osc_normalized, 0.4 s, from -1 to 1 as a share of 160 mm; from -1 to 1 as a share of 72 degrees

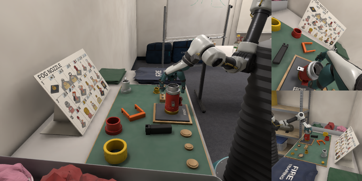R 489 -309 143, -1 1 -100, 53 -85 -1, 73, tips 15 2 125, 24 90 126, 6 90 125, -10 40 61, -22 40 55. Base. Camera 1085 192 490, -55 -72 -42, -79 62 -2

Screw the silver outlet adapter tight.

[-0.001, 0.007, 0.003, -0.002, -0.003, 0.648, -0.48, 0.001, 0.009, 0.000, 0.000, 0.000, 0.000, 0.000, 0.000, 0.000, 0.000, 0.000, 0.000, -0.003, 0.001, 0.008, 0.000, 0.000, 0.000]
